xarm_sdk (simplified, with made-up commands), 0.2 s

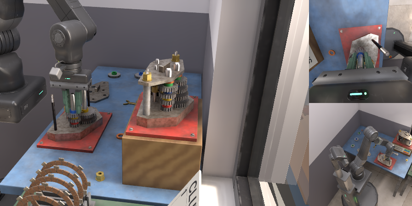R 408 -223 96, 0 -1 -100, -100 0 0, 23. Base. Camera 748 -1104 566, -10 90 -44, 99 12 3
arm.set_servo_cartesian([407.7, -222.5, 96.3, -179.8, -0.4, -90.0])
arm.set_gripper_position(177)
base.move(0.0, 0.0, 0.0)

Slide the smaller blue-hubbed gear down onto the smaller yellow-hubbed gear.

arm.set_servo_cartesian([408.2, -222.1, 95.7, -179.8, -0.4, -90.0])
arm.set_gripper_position(292)
base.move(0.1, 0.2, 0.0)
